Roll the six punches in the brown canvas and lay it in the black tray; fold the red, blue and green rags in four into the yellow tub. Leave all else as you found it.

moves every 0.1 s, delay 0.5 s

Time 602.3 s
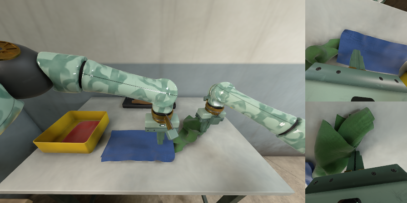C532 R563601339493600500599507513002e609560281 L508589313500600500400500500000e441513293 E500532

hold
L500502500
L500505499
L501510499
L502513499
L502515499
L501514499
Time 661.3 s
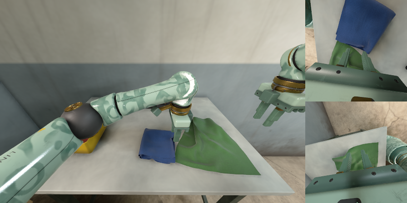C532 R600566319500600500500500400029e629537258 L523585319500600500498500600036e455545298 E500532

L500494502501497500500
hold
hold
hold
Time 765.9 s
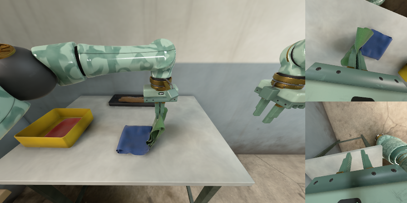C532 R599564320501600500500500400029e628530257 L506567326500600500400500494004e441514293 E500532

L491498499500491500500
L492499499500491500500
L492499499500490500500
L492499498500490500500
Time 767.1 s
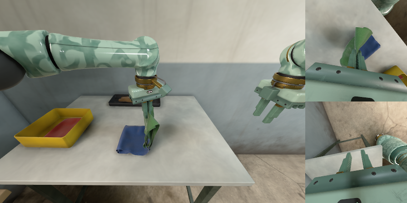C532 R599564320501600500500500400029e628530257 L495565325500600500411500454004e431508290 E500532

L494499497500490500500
L494499495500490500500
L494499495500491500500
L494500495500491500500
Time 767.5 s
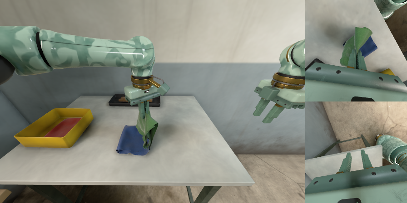C532 R599564320501600500500500400029e628530257 L492565325500600500419500442004e429507289 E500532

L495500495500491500500
L495499494500491500500
L495499494500491500500
L495499495500491500500
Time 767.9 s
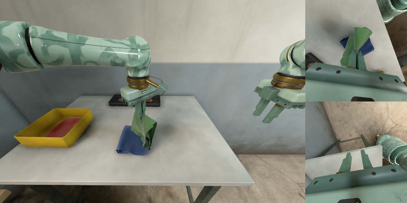C532 R599564320501600500500500400029e628530257 L489565324500600500427500431004e426505287 E500532

L495500495500490500500
L495500495500490500500
L494499495500491500500
L494499495500491500500
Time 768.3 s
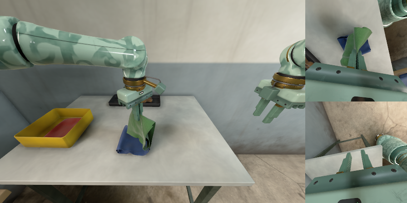C532 R599564320501600500500500400029e628530257 L486565322500600500437500422004e424503285 E500532

L495500494500491500500
L497500493500491501500
L497499493500490500500
L497500492500490500500
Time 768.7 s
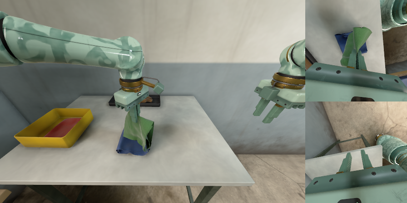C532 R599564320501600500500500400029e628530257 L484566320500600500449500414004e422501284 E500532

L497500492500491500500
L498500492500491500500e498497497
L498500492500491500500e497498497
L498500492500491500500
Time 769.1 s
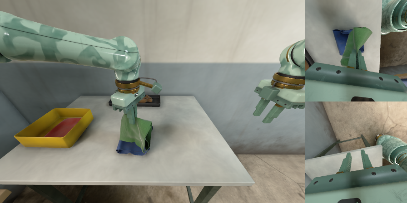C532 R599564320501600500500500400029e628530257 L482566318500600500461500408004e421498281 E500532

L498500493500490500500
L498500492500490500500e504486489
L498500492500492500500e507483487
L498499493500493500500e507485488
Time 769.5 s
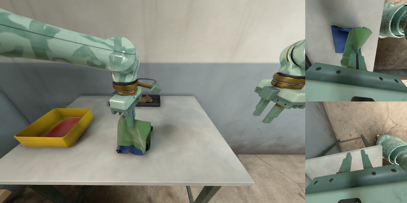C532 R599564321501600500500500400029e628530257 L481566315500600500474500403004e419496279 E500532

L499500496500495500500e505491492
L499500498500497500500e502494494
L499499498500498500500
hold
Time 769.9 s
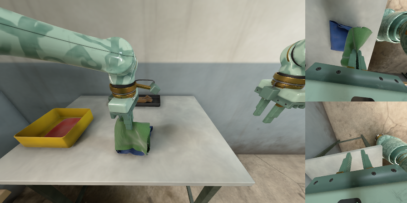C532 R600564320501600500500500400029e628530257 L480566311500600500488500401004e419493276 E500532

hold
hold
hold
hold
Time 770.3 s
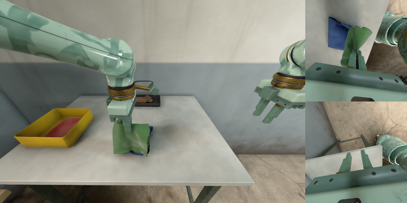C532 R599564320501600500500500400029e628530257 L480567310500600500496500400004e422489273 E500532

hold
hold
hold
hold
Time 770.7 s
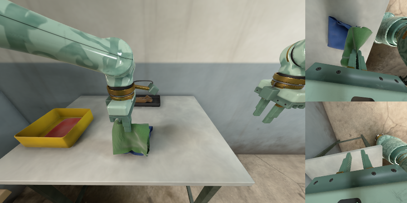C532 R599564320501600500500500400029e628530257 L480566309500600500497500400004e422488272 E500532

hold
L500501501
L500504503
L500507505499500500500
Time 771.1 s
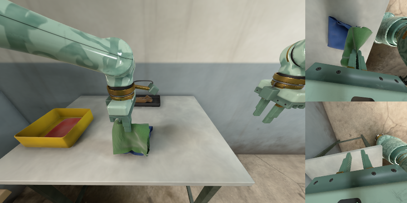C532 R599564320501600500500500400029e628530257 L480566309500600500497500400004e422488272 E500532

L499509507
L499510510499500500500
L500512512499500500500
L500512512498500500500
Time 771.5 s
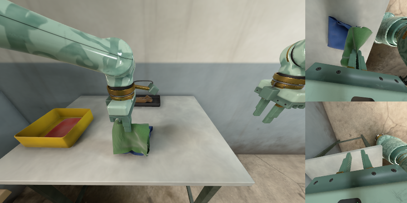C532 R599564321501600500500500400029e628530257 L480567310500600500497500400004e422489273 E500532

L500512512498500500500
L500511513498500500500
L500511513498500500500
L500511513498500500500
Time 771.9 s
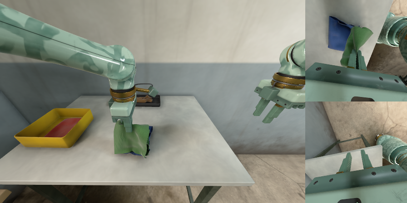C532 R599564321501600500500500400029e628530257 L480571313500600498496498400004e423491276 E500532

L499511513498499500500
L499511513498499500500
L500511513498500500500e503517512
L500511513497500500500e501521513
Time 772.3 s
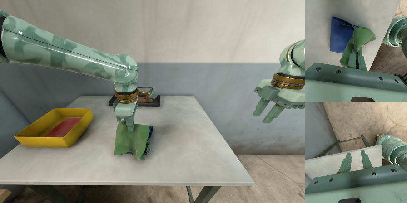C532 R599564320501600500500500400029e628530257 L480576318500600495496495400004e425496281 E500532

L499512513497500500500
L500512512497500500500
R500499499 L501511512497500500500e505519510
L500511512497499500500e504522511
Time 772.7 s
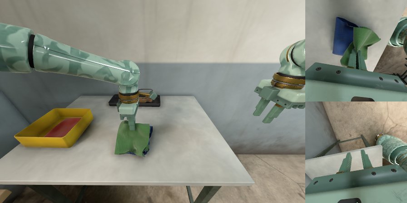C532 R599564320501600500500500400029e628530257 L480581324500600491496491400004e427502286 E500532

L499512512497499500500e504523510
L500511510497500500500
L500509508498500500500
L500507506498500500500e506513505
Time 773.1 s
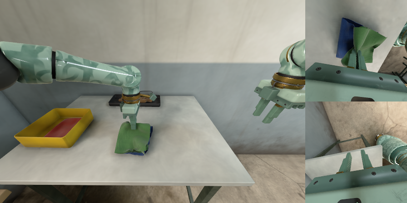C532 R599564320501600500500500400029e628530257 L480586330500599486496486401004e429510291 E500532

L500504505e501512503
L500502502
hold
hold
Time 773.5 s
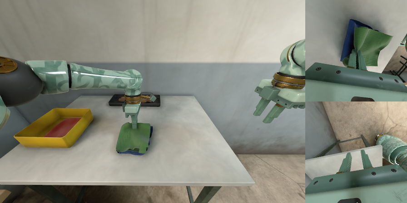C532 R600564320501600500500500400029e628530257 L480591335500598481496481402004e431519295 E500532

hold
hold
L499499500500500500516
L499499501501500500500
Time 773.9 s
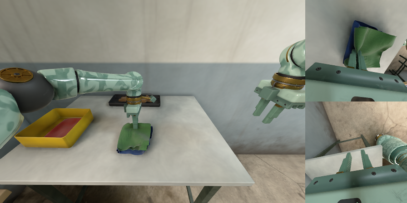C532 R599564321501600500500500400029e628530257 L480594338500598479496479402004e432524296 E500532

L500500501
hold
hold
hold
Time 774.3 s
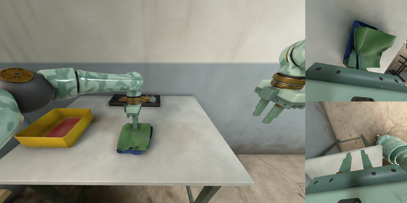C532 R599564321501600500500500400029e628530257 L480594338500598480496480402007e432524296 E500532

hold
L500499501502500500500
L500500504503500499500
L500500508505500499500
L499499511507500500504
L500494511508501500500
L500488509508503500503
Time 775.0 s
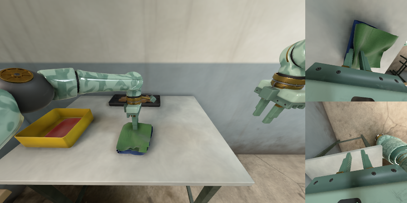C532 R599564321501600500500500400029e628530257 L480594338500598480496480402020e432524296 E500532

L499483506508505500500
L499480503507506499503
L498484499504507499500
L497489496502509500503
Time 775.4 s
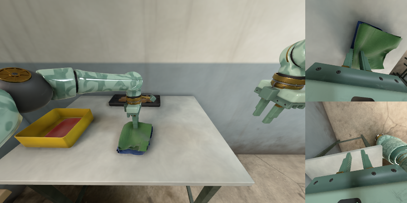C532 R599564321501600500500500400029e628530257 L480594342500599487496487401023e432523296 E500532

L497492494501510500500
L497492494500510500503
L497492494500510500500
L497493494499509500503
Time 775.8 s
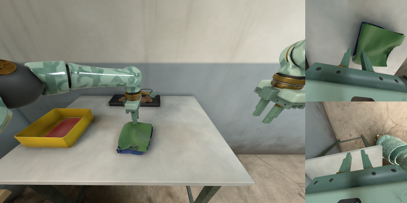C532 R599564321501600500500500400029e628530257 L479587345501600499490499401029e429519295 E500532

L497493494499509500500
L497493494500510500503
L497492494500510500500
L497492494500510500503
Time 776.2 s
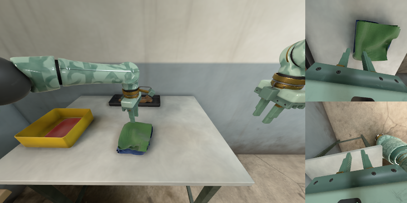C532 R599564321501600500500500400029e628530257 L478583343501600501476501403035e426517293 E500532

L497493494500510500500
L497492494500510500503
L497492494500509500500
L497492494500509500500
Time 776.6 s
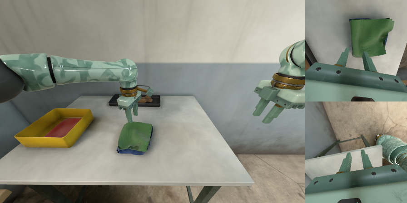C532 R599564321501600500500500400029e628530257 L477581340501600500462501407041e423516292 E500532

L497493495500509501500
L498494495500508501503
L499496496500505500500
L499497497499503500500
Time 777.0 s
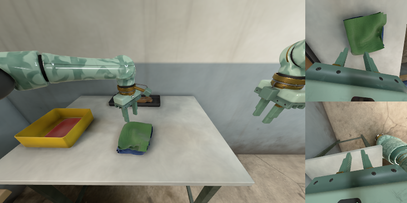C532 R599564321501600500500500400029e628530257 L476578338501600500448501414047e420515291 E500532

L499498499499502500500
hold
hold
L500500499
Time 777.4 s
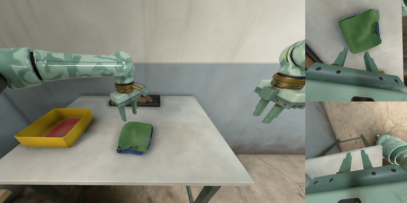C532 R599564321501600500500500400029e628530257 L475575336500600501438501422050e418514290 E500532

hold
L499500499501501500500
L499501499501503499503
L499502498500506499500
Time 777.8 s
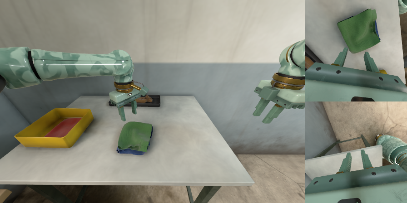C532 R599564321501600500500500400029e628530257 L474574336500600500435500424050e418514290 E500532

L498503497500508499500
L498503496501510499503
L497503496501511499505
L497504496501512498500
L497504496501512498503
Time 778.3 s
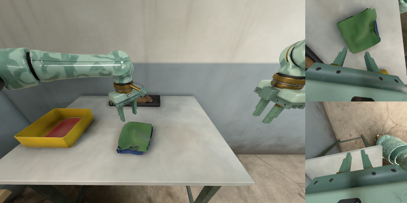C532 R599564321501600500500500400029e628530257 L474575336501600501433501426053e417515290 E500532

L498504496500512499500
L498504496500512499503
L498504496501512498500
L497504496501511498503
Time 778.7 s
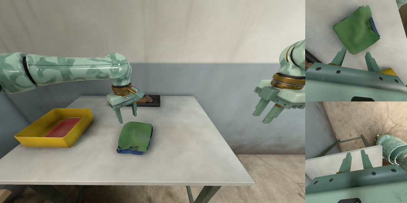C532 R599564321501600500500500400029e628530257 L473576334503600501422503437058e414517290 E500532

L497505496501511499500
L497504496501512499503
L498504496500512498500
L498504496500512498503
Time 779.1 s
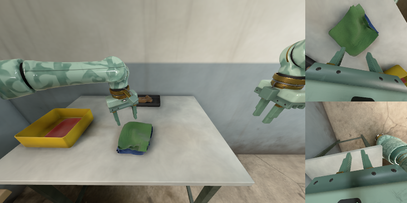C532 R599564321501600500500500400029e628530257 L472578333505600501412505452064e411520290 E500532

L497504496501512499500
L497504496501512499503
L497504496501512498500
L497504496501511498500
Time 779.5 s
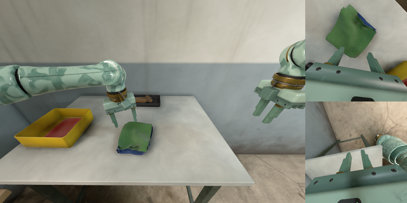C532 R599564321501600500500500400029e628530257 L471580331508600502405508469070e407523289 E500532

L498504496500510499500
L499503497500509499503
L499502498500507499500
L498501498500504499500
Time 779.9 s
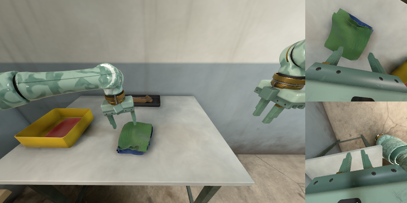C532 R599564321501600500500500400029e628530257 L470582330510599501402511486076e404527289 E500532

L499500498500502500500
hold
hold
hold
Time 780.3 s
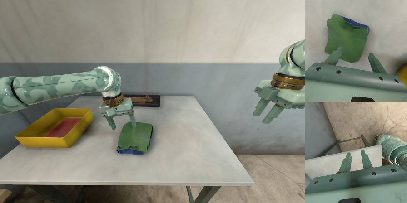C532 R599564321501600500500500400029e628530257 L469584329513599500401513501079e402530289 E500532

L500502499
L501505499
L502509499500499500500
L503513498
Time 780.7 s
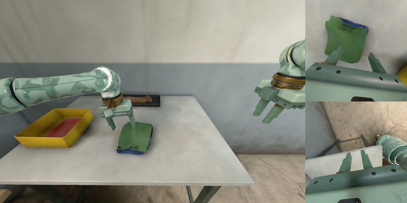C532 R599564321501600500500500400029e628530257 L469584328513599500401513504079e401530288 E500532

L503517498
L502519498500499500500
L501517498
L500515499
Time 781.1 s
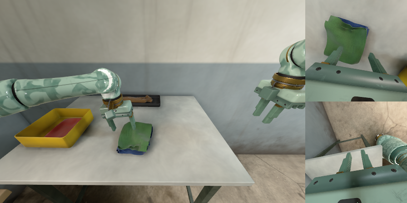C532 R599564321501600500500500400029e628530257 L469586328513599500401513503079e401531289 E500532

L500511500
L500507499
L500503499
hold
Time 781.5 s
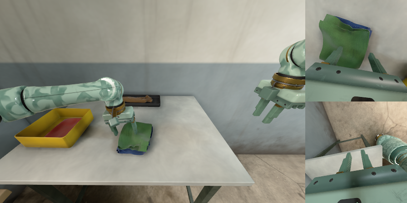C532 R599564321501600500500500400029e628530257 L470593328513599500401513502079e402535289 E500532

hold
hold
hold
L500500500
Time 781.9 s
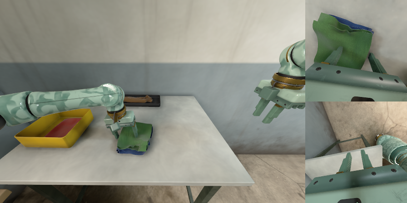C532 R599564321501600500500500400029e628530257 L470598328513599500401513502079e402538290 E500532

L500501500
L500502499
L500503499
L500503499
L501503500
hold
L500501499
hold
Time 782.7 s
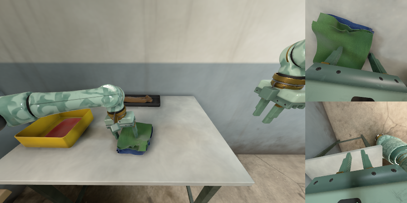C532 R599564321501600500500500400029e628530257 L470598328513599500401513502079e402538290 E500532

hold
L500500500
hold
hold
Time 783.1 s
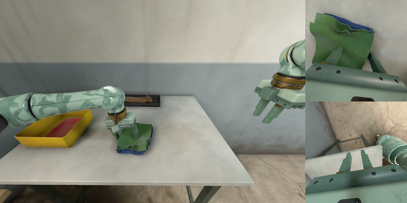C532 R599564321501600500500500400029e628530257 L471599328513599500401513502079e402539290 E500532

L500501500500500501500
L500502499501501503500
L500502499501501504500
L500502500500500503500
L500502500500500503500
L500503499500500504500
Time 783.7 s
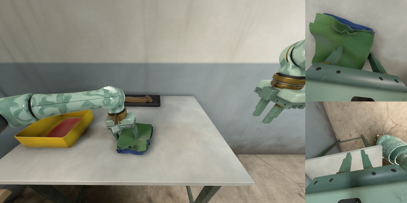C532 R599564321501600500500500400029e628530257 L471600328513599500401513502079e402539290 E500532

hold
hold
hold
hold
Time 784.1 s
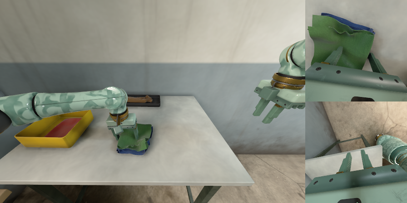C532 R599564321501600500500500400029e628530257 L471600328508600500400508502079e404538291 E500532

L500502500
hold
hold
hold
L500503499
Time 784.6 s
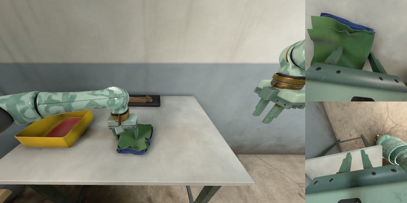C532 R599564321501600500500500400029e628530257 L471600328506600500400506502079e405538292 E500532

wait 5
L500502500500500501496
L501502499
L501503499500500501496
L502502499
L502502500500500501495
L502503500
L502503499500500501495
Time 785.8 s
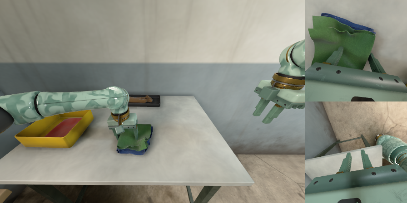C532 R599564321501600500500500400029e628530257 L471600328506600500400506502075e405537292 E500532

hold
L501503500500500500496
L502502500
L502502499500500501496
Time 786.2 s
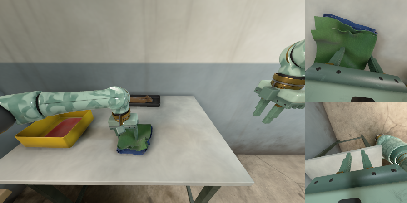C532 R599564321501600500500500400029e628530257 L472600328506600500400506502066e406537292 E500532

L502503499
L502503500500501500496
L503502499
L502502499499500500496
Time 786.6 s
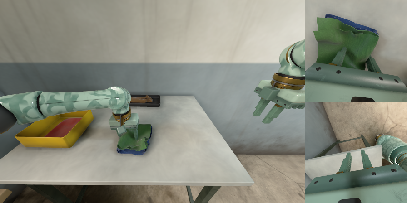C532 R599564321501600500500500400029e628530257 L473600328507600501400507502058e406538292 E500532

L502503499
L502503499500500500495
L502502499
L502503500500500500496
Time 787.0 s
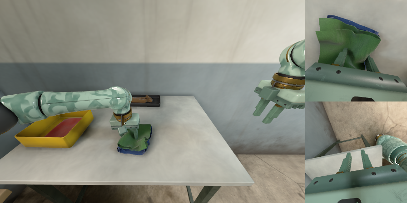C532 R599564321501600500500500400029e628530257 L474600328507600501400507503050e407538293 E500532

L503503500500500499500
L502502499500500499496
L502502499
L502503499500500499495
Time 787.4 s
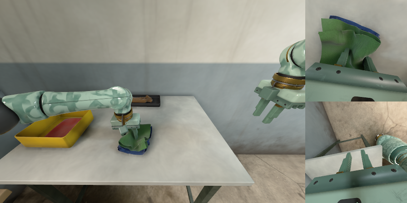C532 R599564321501600500500500400029e628530257 L475600328508600500400508502042e407538293 E500532

L503503499
L502503499499500499495
L503503499499500499500
L502503499500500499496
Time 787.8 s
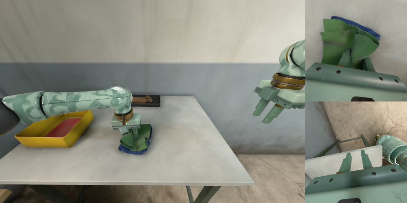C532 R599564321501600500500500400029e628530257 L476600328509600500400509502035e407538293 E500532

L502502499500500498500
L502503499500500498494
L503503499499500498500
L503502499499500497494
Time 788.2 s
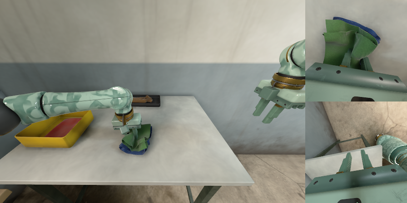C532 R599564321501600500500500400029e628530257 L477600328511599500401511502026e407538293 E500532

L503502500500500496500
L502503500500500496493
L503503499500500496500
L503503499500500497495
